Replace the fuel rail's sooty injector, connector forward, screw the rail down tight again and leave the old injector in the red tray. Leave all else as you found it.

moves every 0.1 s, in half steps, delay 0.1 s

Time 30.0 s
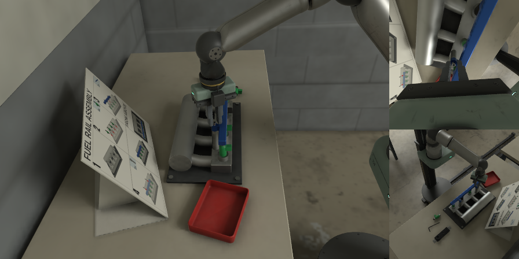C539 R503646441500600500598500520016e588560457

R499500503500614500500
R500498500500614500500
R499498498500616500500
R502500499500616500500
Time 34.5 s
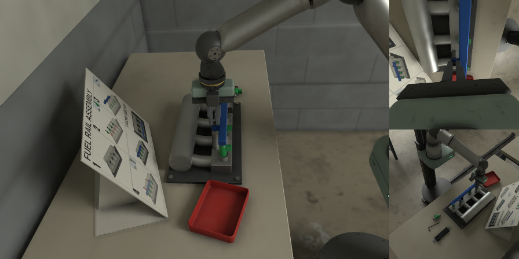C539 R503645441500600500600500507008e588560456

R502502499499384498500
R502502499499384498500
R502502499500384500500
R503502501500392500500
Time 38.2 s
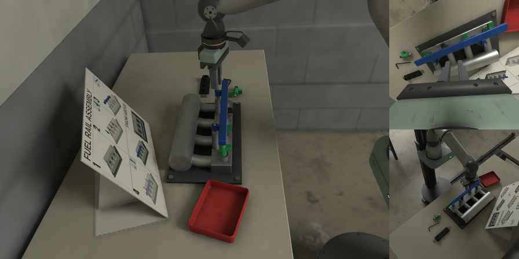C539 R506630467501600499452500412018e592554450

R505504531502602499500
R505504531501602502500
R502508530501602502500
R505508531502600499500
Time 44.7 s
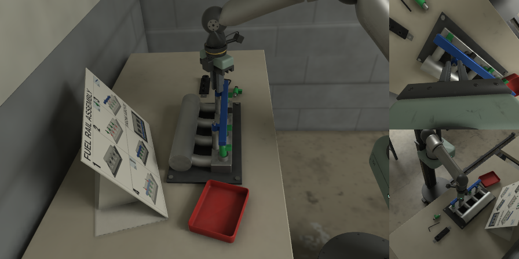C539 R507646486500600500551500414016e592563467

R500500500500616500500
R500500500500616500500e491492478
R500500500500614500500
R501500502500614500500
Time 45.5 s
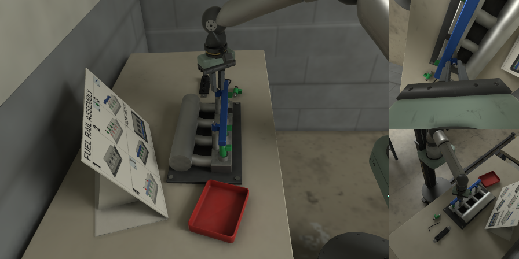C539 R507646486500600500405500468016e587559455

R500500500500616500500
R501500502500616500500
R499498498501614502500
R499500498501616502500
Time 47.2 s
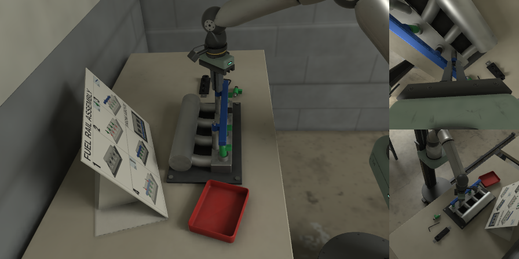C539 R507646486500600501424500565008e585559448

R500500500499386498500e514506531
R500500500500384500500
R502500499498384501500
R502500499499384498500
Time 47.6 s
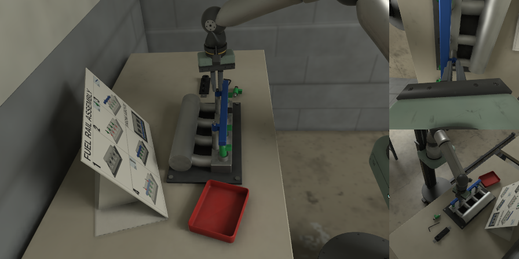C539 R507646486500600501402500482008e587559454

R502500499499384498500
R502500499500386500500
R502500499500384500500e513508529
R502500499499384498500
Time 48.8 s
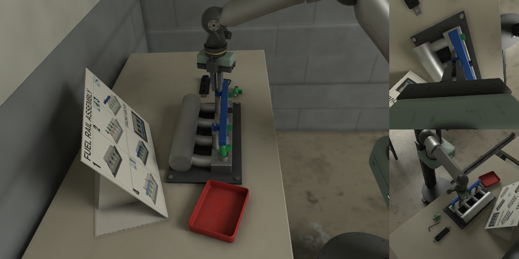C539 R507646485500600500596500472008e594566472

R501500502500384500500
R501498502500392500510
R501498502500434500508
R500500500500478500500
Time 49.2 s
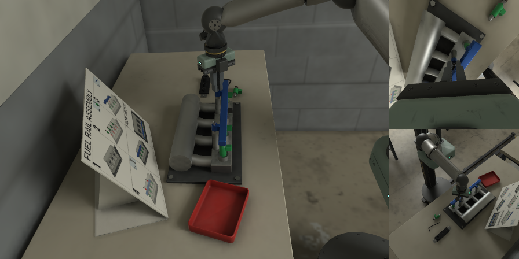C539 R507646486500600500583500555019e596570478

R499502498
R500502500500510500500
R500500500500550500500
R499500498500594500500e495486482
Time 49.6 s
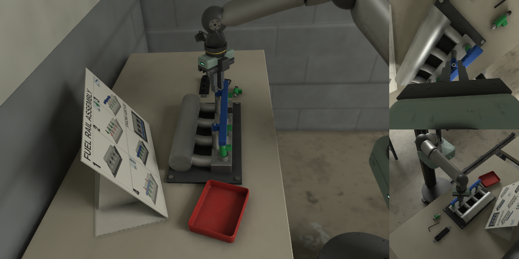C539 R507646486500600500579500561016e596571478

R499500498500612500500
R501500502500614500500
R500498500500616500500
R500500500500616500500
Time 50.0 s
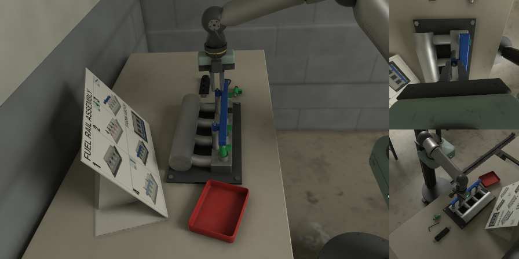C539 R507646486500600500599500487016e594567473

R500500500500616500500e493486477
R500500500500616500500
R500500500500616500500
R499500498500614500500
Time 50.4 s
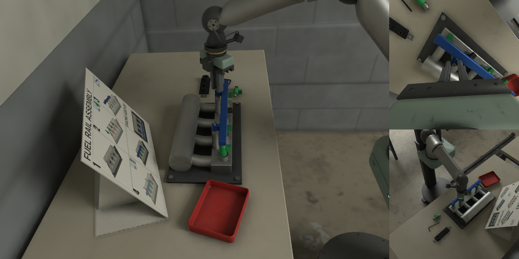C539 R507646486500600500551500414016e593563467

R500500500500614500500
R500498500500616500500
R500500500500616500500e491494478
R500500500500616500500
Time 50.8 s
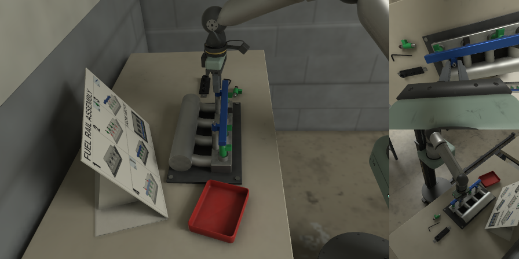C539 R507646486500600500466500406016e590561460

R500500500500616500500
R499500498500614500500
R500500500500614500500
R501500502500616500500
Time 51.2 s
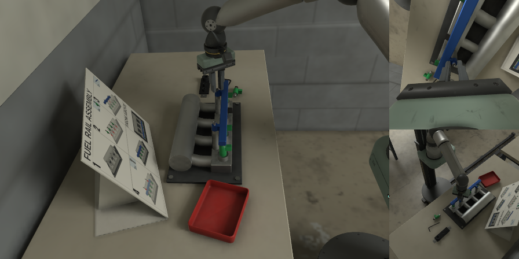C539 R507646486500600500405500467016e587560455

R500498500500616500500e493496481
R500500500500614500500
R500500500501616502500
R499500498501616502500
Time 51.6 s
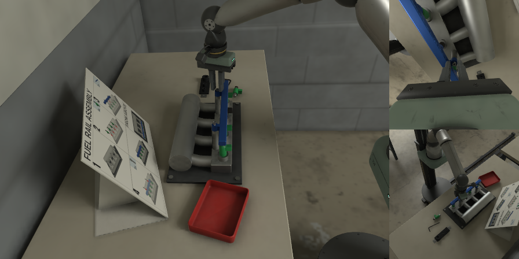C539 R507646486500600500415500553016e585559450

R500500500500614500500
R501502502500608500484
R500500500500566500500
R500498500500522500500
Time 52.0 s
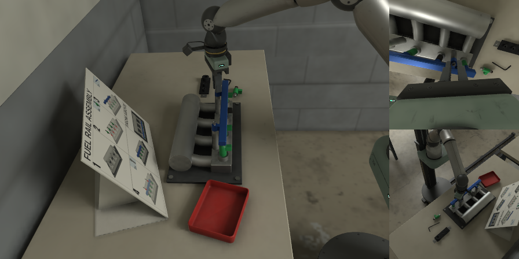C539 R507646486500600500486500599009e582559444

hold
hold
hold
hold
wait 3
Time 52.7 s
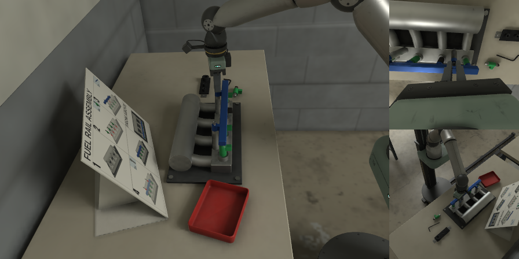C539 R507646486500600500496500600009e582559443

R500496500500450500500
R500496500500400500500e515498526
R500496500500386500500
R500496500500386500500
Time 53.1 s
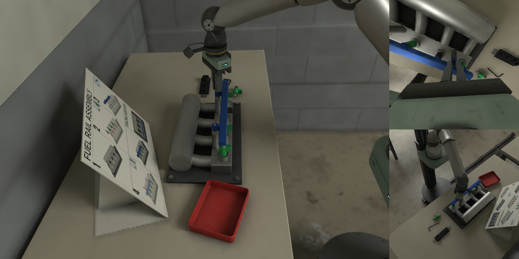C539 R507646486500600500449500586009e583559446

R500496500500386500500
R500496500498386501500
R500496500498384501500
R500496500500384500500e514504529
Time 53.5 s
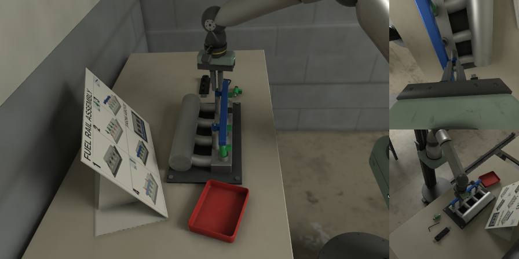C539 R507646486500600500401500515009e586559451

R500496500500384500500
R500496500500386500500
R502496499500386500500
R502496499500384500500
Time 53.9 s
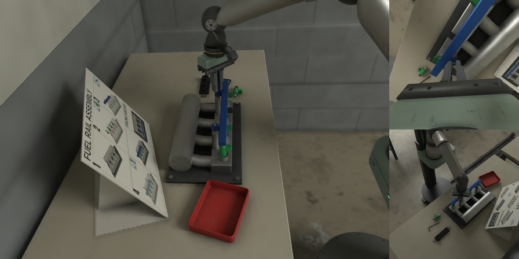C539 R507646486500600500426500433009e588560457

R502496499500384500500e513508529
R502496499500386500500
R503496501500386500500
R503496501502384499500
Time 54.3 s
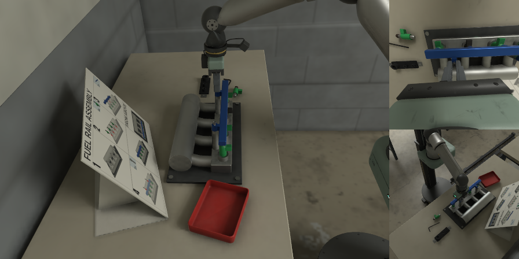C539 R507646486500600500517500401009e592562464

R503496501502384499500e511512530
R503496501500384500500
R501496502500384500500
R501496502502386499500
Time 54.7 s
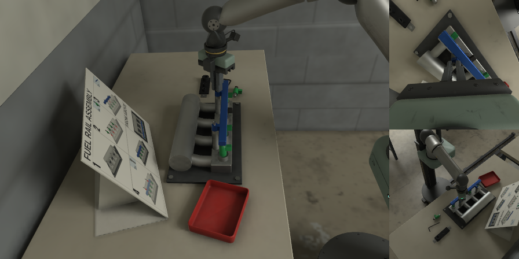C539 R507646486500600500582500442009e593564469

R501496502500386500500
R501496502500384500500e509520531
R501496502500384500500
R501496502500384500500
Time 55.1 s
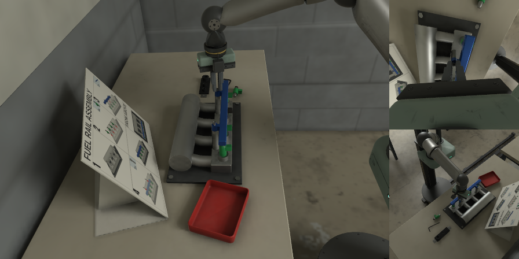C539 R507646486500600500596500527009e595568475

R501496502501386502500
R501496502501394502510
R501496502500434500507e504516516
R499500498500486500500
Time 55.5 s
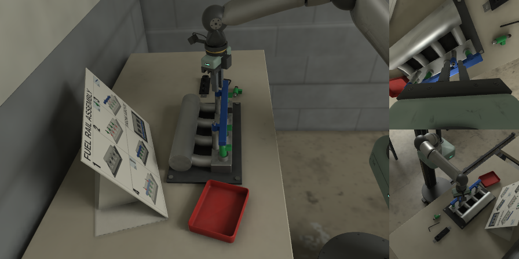C539 R507645486500600500547500588019e597572481

R499504498500546500500
R501502497500594500500
R499500498500612500500
R500500500500616500500e493482477
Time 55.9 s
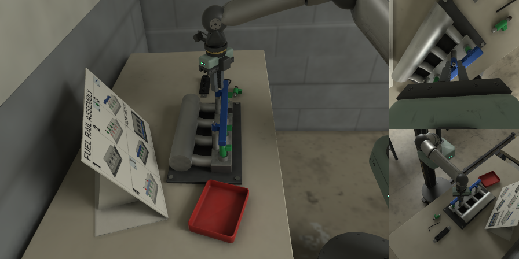C539 R507646486500600500580500560016e596571479

R500500500500616500500
R501500502500614500500
R499498498500614500500
R500500500500616500500
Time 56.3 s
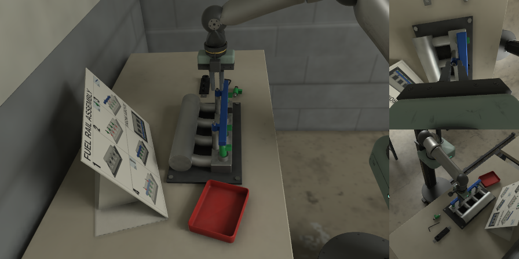C539 R507646486500600500597500475016e595567473

R500500500500616500500e493486477
R500500500500616500500
R500500500500616500500
R499500498500616500500
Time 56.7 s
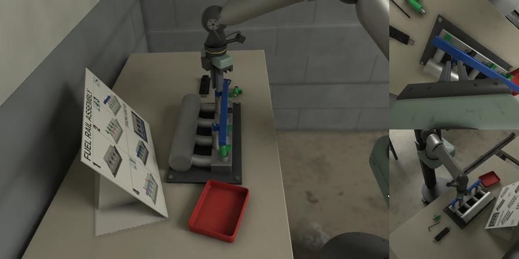C539 R507646486500600500531500405016e592562465

R500498500500616500500
R501498502500614500500
R500500500500614500500e492494479
R500500500500616500500
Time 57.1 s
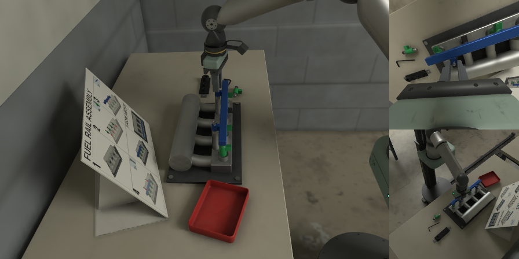C539 R507646486500600500455500411016e590561460

R500500500501616502500
R500500500501614502500
R500500500498614501500
R500500500498616501500
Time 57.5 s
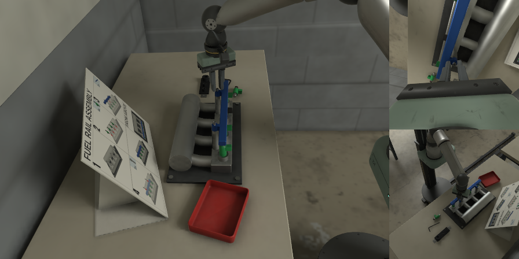C539 R507646486500600500402500478016e588559455

R500500500500616500500e489498479
R500500500500614500500
R500500500500616500500
R499500498500616500500
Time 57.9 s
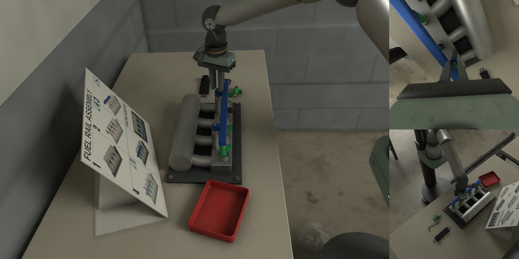C539 R507646486500600500422500562016e585559450

R500500500500614500500
R501500502500606500484e491502482
R500500500500566500500
hold
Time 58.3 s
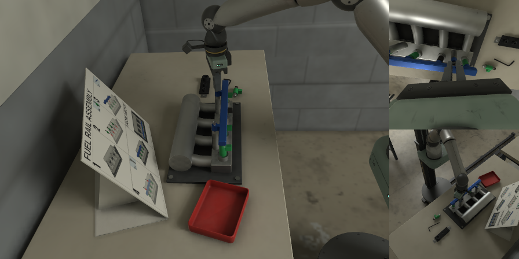C539 R507646486500600500491500600008e583559444

hold
R500500500500500500500
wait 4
R500502500
hold
hold
R500502500500450500500
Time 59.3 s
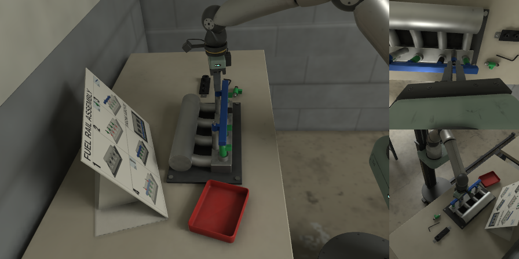C539 R507646486500600500496500600008e582559444

R500504500502400499500
R500504500500386500500
R500504500499386498500
R500504500499384498500e514502531
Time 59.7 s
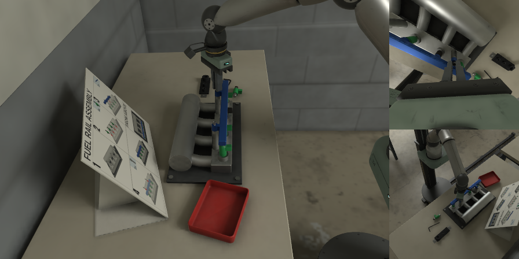C539 R507645486500600500441500581008e584559447

R500504500500382500500
R500504500500384500500
R500504500499384498500
R500504500499382498500
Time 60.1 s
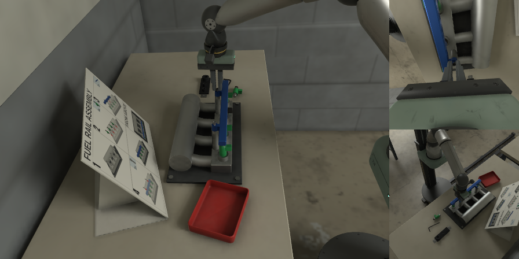C539 R507645486500600501400500494008e587559454

R500504500500382500500
R500504500500384500500e514508531
R500504500499384498500
R500504500499384498500
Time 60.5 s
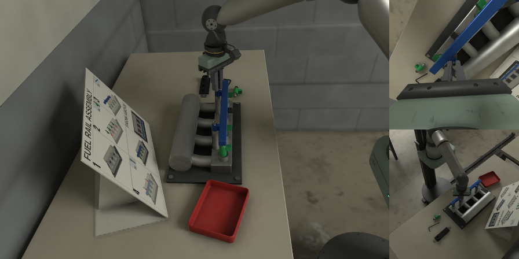C539 R507645486500600501434500425008e589560458

R500504500500384500500
R500504500500384500500
R500504500500382500500
R500504500500384500500e513516534
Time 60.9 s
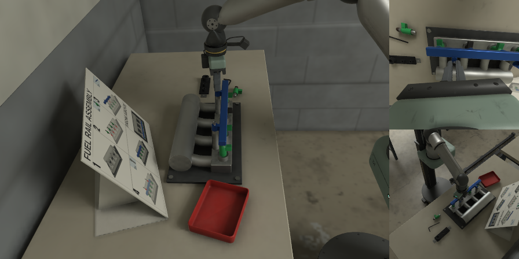C539 R507645486500600500516500401008e591562464

R500504500500384500500
R501504502500382500500
R501504502500384500500
R501504502500384500500
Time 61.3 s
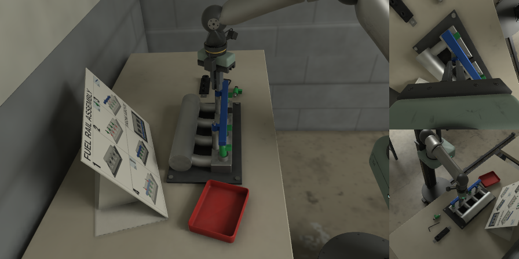C539 R507645486500600500587500451008e594565470

R500504500502384499500e507522532
R500502500502382499500
R501502502499382498500
R501502502499384498500
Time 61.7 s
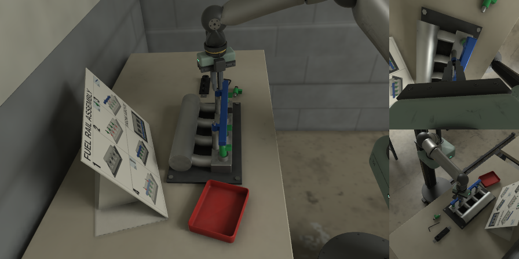C539 R507645486500600501593500537008e595569477

R500502500500392500510
R500502500498434501508
R500502500498486501500
R500502500500546500500e500496496
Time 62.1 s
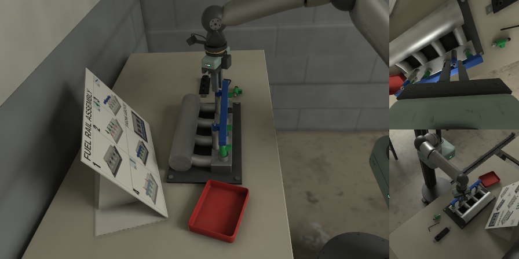C539 R507646486500600500545500589016e596573481

R500500500500594500500
R500500500500612500500
R500498500500616500500
R500500500500616500500
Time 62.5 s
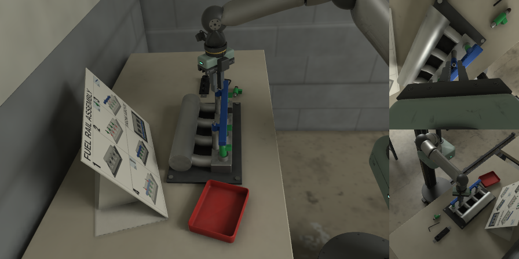C539 R507646486500600500586500551016e596570478

R500500500500616500500e493482477
R500498500500616500500
R500500500500616500500
R499500498500614500500
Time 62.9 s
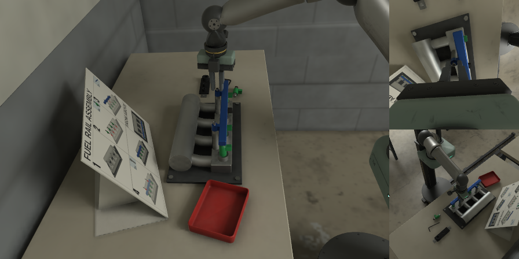C539 R507646486500600500593500464016e594566472

R500500500500614500500
R501500502500616500500e492490475
R500500500500616500500
R500500500500616500500
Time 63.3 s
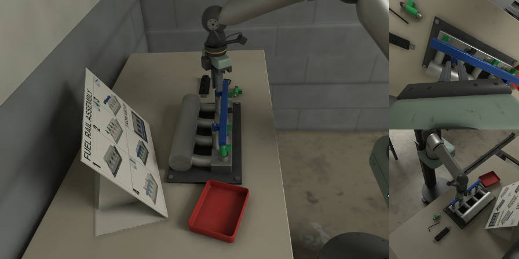C539 R507646486500600500531500405016e592563465

R499498498500614500500
R500500500500614500500
R500500500500616500500e490494480
R500500500500616500500
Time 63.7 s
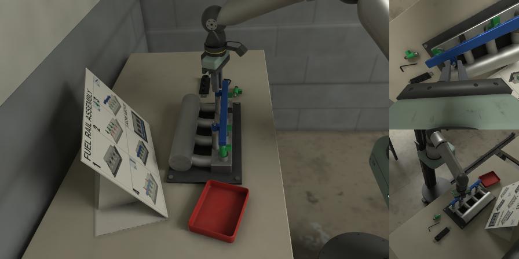C539 R507646486500600500446500416016e589560459

R501500502500616500500
R500500500500614500500
R500500500500614500500
R500500500500616500500
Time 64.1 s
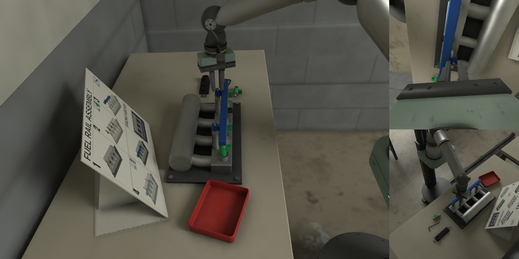C539 R507646486500600500401500490016e587559454

R500500500501616502500
R500500500501616502500e492498479
R500500500500614500500
R500500500500614500500
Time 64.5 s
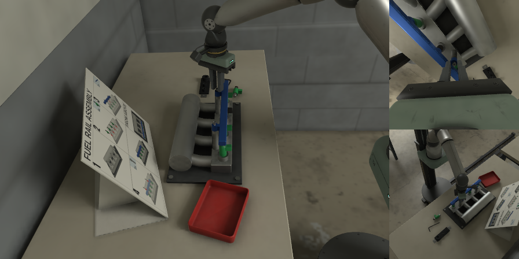C539 R507646486500600500430500571016e585559448

R499500498500608500484
R500500500500566500500
R500500500500522500500
hold
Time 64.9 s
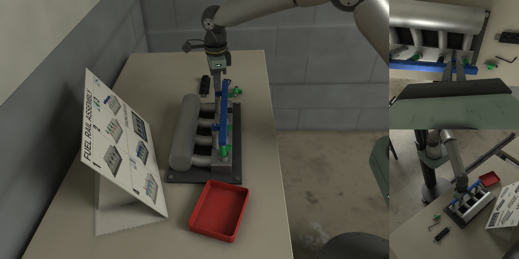C539 R507646486500600500494500600008e582559444

hold
hold
R500502500500450500500
R500502500500400500500
